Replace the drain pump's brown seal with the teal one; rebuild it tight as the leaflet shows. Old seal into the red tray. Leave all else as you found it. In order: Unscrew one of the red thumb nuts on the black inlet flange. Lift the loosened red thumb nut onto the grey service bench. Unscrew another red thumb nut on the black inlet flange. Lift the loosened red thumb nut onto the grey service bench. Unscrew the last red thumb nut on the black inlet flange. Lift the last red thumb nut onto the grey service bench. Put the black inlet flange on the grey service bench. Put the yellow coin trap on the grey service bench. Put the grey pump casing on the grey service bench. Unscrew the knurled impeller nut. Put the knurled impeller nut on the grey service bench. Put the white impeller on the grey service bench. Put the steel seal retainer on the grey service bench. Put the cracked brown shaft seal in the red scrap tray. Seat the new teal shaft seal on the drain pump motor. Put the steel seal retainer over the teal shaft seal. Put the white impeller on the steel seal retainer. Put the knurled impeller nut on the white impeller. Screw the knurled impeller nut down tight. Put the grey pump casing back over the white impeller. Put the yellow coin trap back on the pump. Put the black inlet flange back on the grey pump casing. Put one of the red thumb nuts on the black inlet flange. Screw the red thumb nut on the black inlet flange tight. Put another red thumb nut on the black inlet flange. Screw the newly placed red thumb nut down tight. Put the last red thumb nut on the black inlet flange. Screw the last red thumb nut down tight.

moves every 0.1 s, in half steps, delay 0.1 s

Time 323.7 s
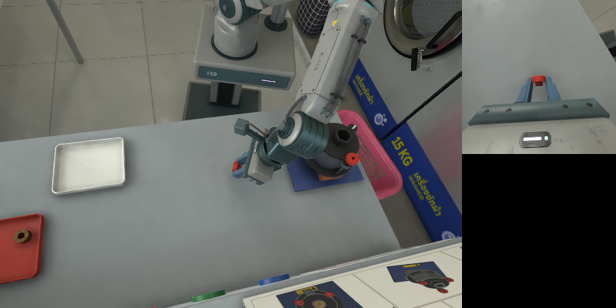C562 R520651317459590512527499596027e567558387

R482526490507506524500
R489528495503504515500
R496520499
R498508500
hold
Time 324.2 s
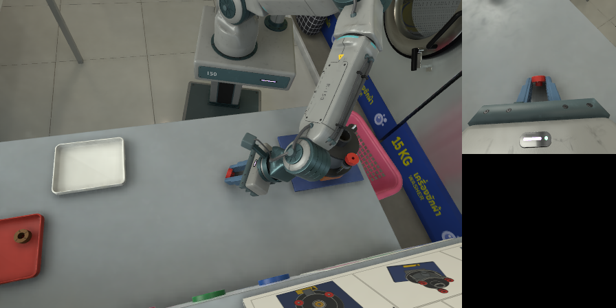C562 R517656315446582518532500595027e574571381

hold
R500502500500500500515
hold
hold
hold
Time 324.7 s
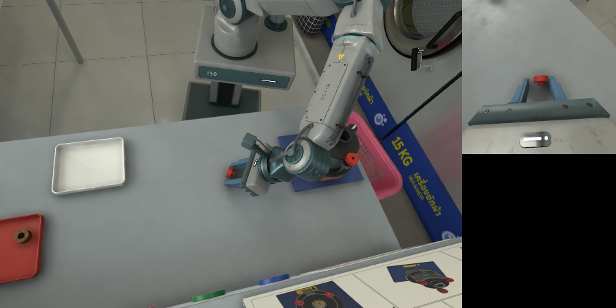C562 R517656315446582518532500595041e574571381

R505494497499500496500
R516480493496500489500e492482506
R522470493494500480500
R520468494492500473500
R509474498491500469500
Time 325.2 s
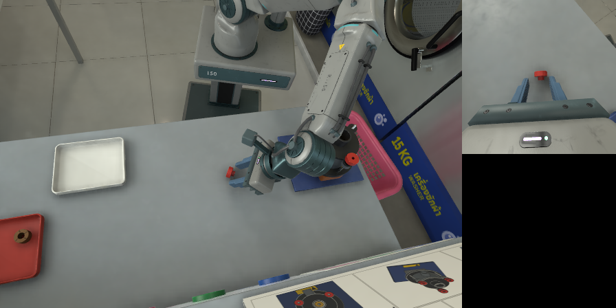C562 R521651314457589515532500595042e570565383

R500478500489500469500
R493484503489500467500
R491486504490500465500
R489488504490500465500
R489490504489500467500
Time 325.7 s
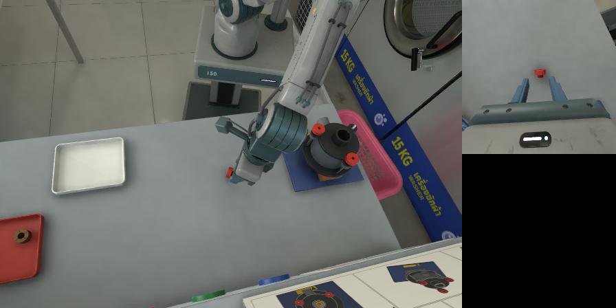C562 R520647314486599505532499595042e555552386

R489492504489500467500
R489492504490502465500
R489494504488502464500
R489498504487500466500
R489502504489500467500
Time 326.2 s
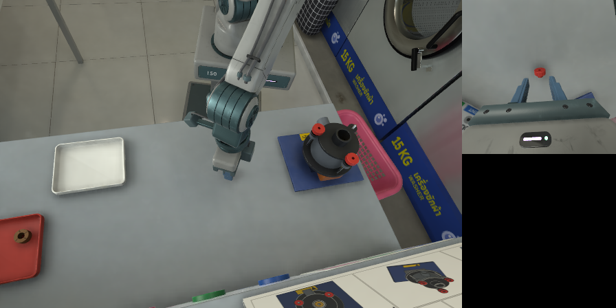C562 R517646315514599496532499595042e542546388

R488504506489500467500
R487506505490500465500
R487506505490500465500
R487508503489500467500
R487508505487500466500
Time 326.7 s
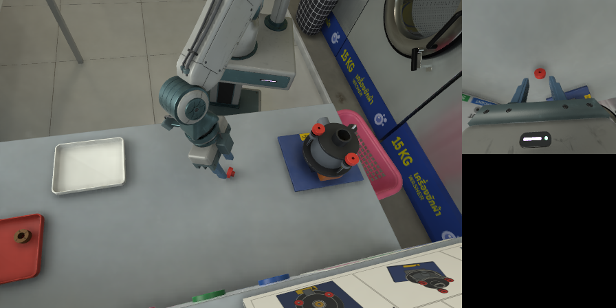C562 R513647316543589486532499595042e527544387

R487506505487502466500
R485504505489502469500
R489504504492500473500
R493504503494500480500
R496502501496500489500
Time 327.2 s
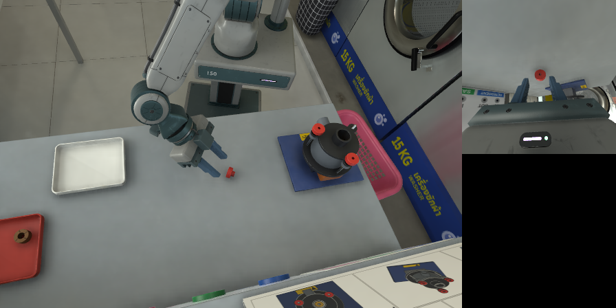C562 R510648317565573478532500595042e515548382

hold
R498500502500500498500
hold
R500500500
hold
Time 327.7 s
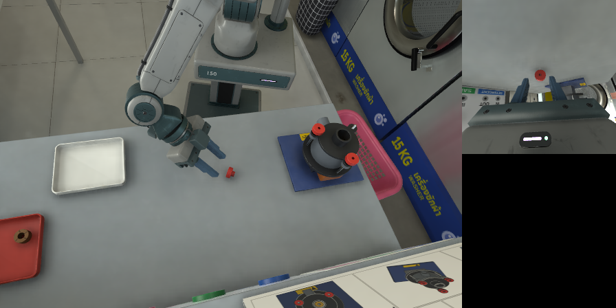C562 R509649317568570477532499595042e512549381

hold
hold
R515512499
R530524496500502500500
R532528493500504500500e519508490
R526524494
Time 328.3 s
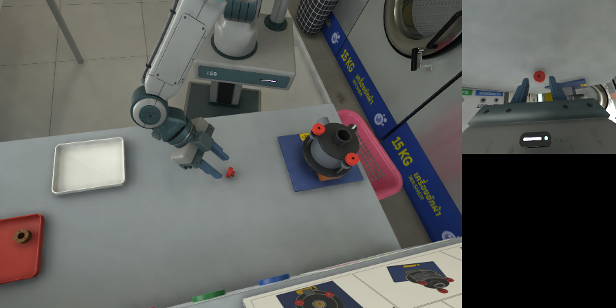C562 R514652317568570477533499594042e514550380

R522520495
R515516495
R509510498
hold
hold
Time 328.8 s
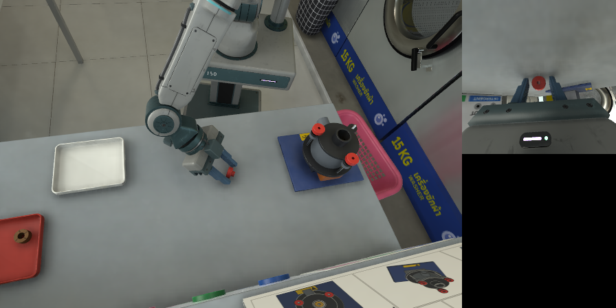C562 R518656316567570476534499594042e516552378

R500500500500500500460
R500500500500500500460
R500500500500500500470
hold
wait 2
R502486502501494506500
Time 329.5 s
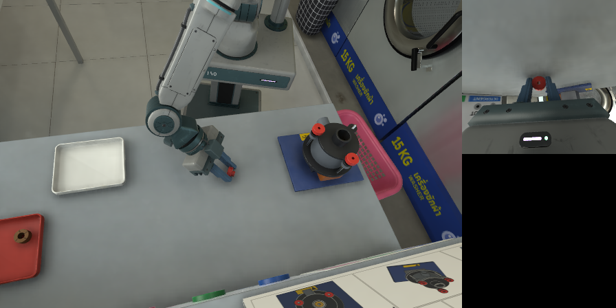C562 R518656316567570476534499594026e516552378

R501474504503486513500
R505476507505476524500
R504490509507468530500
R504498509507464534500
R502502509504464538500
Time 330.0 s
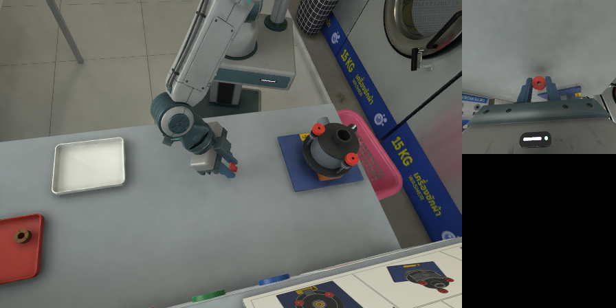C562 R519652318554584494512500599026e523549381

R502504509502464537500
R503504507500464537500
R501504504495464538500
R501504504493462537500
R501504504490462535500
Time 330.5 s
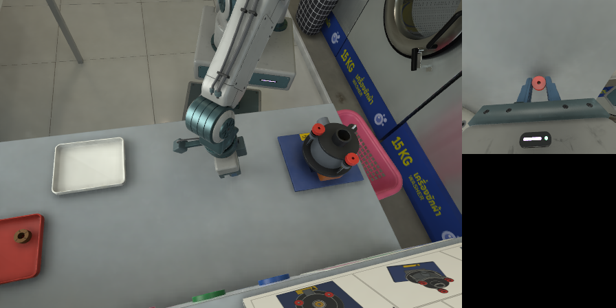C562 R519653319526596504482500598026e532548383

R502502502488464534500
R502502502486464536500
R502502500484464535500
R504500499482464533500e543488535
R504498499481464530500
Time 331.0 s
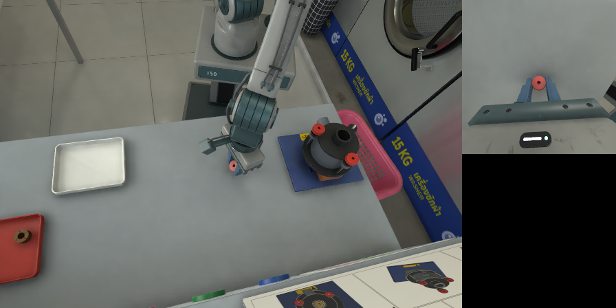C562 R520654320491599494447501585026e545544392

R505500497477464530500
R505500495475464527500
R507498495474464525500
R507498495472464524500
R509500496470464524500
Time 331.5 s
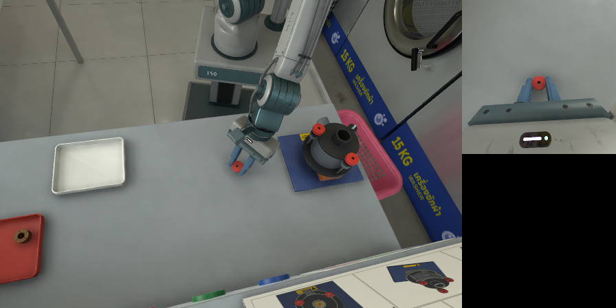C562 R521653318475592469424501565026e551541400

R512502494468464521500
R512502494469466518500
R512506494472470514500
R509512496477476509500
R507516497485484505500
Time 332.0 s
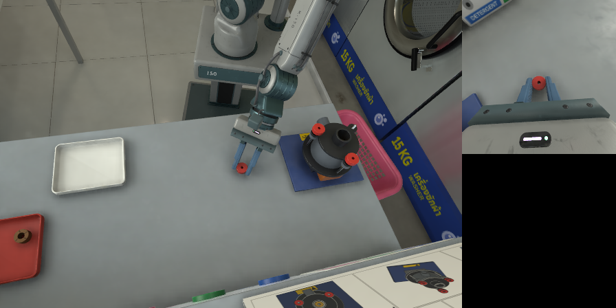C562 R524654317475575439408501539026e561543406

R500512500491492502500
hold
R500504500
hold
R500504500502502500516
hold
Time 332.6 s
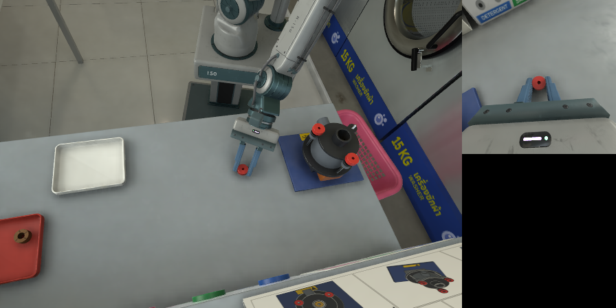C562 R524656317477570433406501533026e564545404

hold
hold
hold
hold
R498492502509500496500
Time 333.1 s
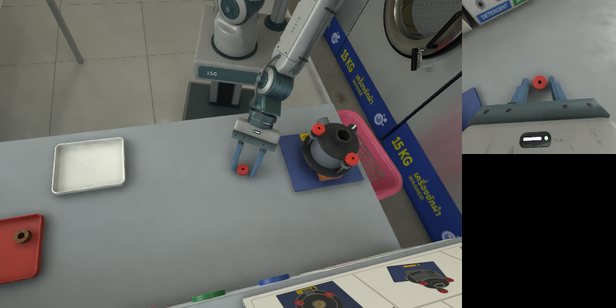C562 R525656317477571433406501534042e565545404

R497482503518500492500
R499470504525500489500
R501468506531500489500
R503468507533500489500
R501470506533500489500
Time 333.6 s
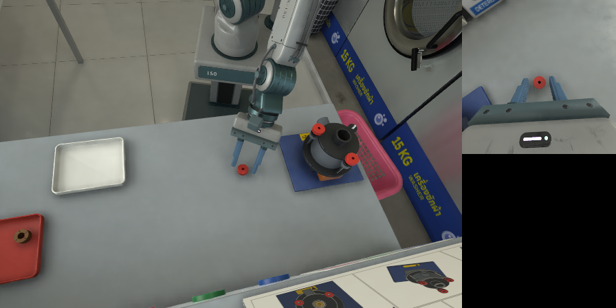C562 R525650318483584449406501534042e548537407

R503474507533500489500
R503476507534500487500
R505478507529498488500
R503484505525496491497
R502500500522480493500
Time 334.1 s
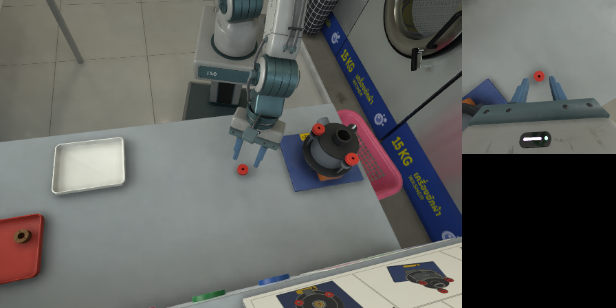C562 R525644320492596475406501533042e533534406

R499514496522462495500
R496522491523444497500
R496524491525438498500
R496522491523448499500
R495514495514464501500
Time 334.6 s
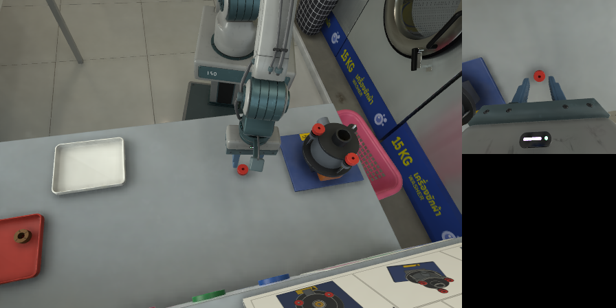C562 R525648318502600497401501489039e528540393

R498506498506480501500
R500502500502494500500
hold
hold
hold
R500516502
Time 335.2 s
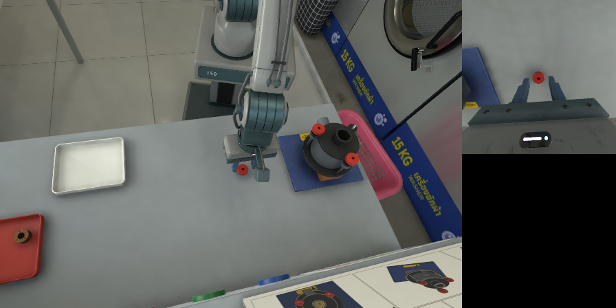C562 R525649318501600500402501481039e527541391

R501532504
R502536502
R502530500
R500518500
hold
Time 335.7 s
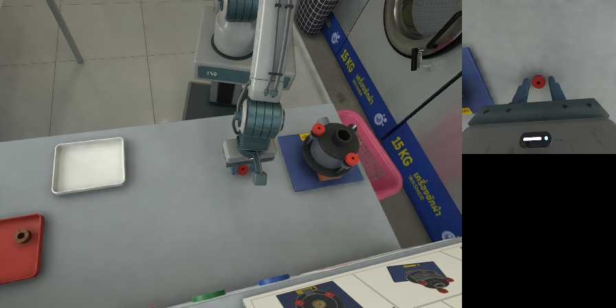C562 R525656318501600500402501481039e527543388

hold
R500498500500500500461
hold
hold
hold
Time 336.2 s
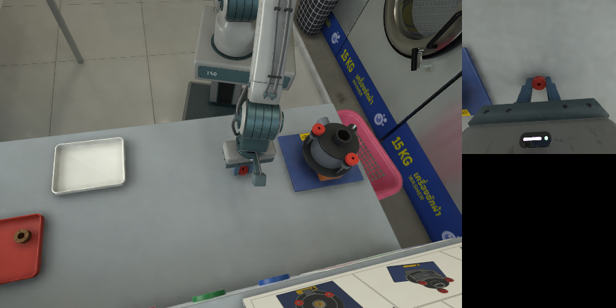C562 R525657319501600500402501481026e527544388

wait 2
R500490500
R502478502500494500500
R503456503500464500500
R506436501500430500500
R514420503500408500500
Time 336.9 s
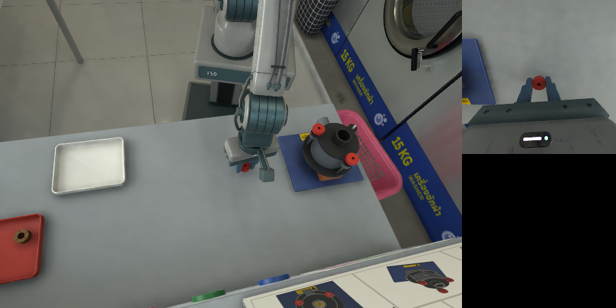C562 R526648319501600500410501456026e525541392

R525414508500398500500
R538418513498392500500
R548424515498390500500
R559434520500392500500
R569442520500392500500
